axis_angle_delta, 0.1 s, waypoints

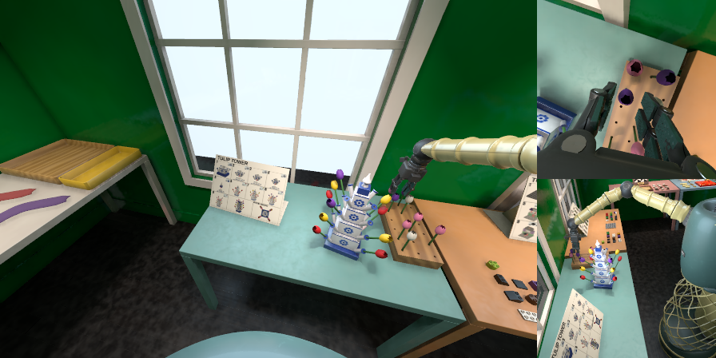R 961 -398 200, 11 1 -99, 4 -100 -1, 44. Base. Camera 134 23 792, 76 21 -61, 27 -96 0

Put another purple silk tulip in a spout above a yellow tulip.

position: -0.1 -0.1 -4.9; rotation: -0.73 0.68 0.03 0.4
base: 0.0 0.0 0.0
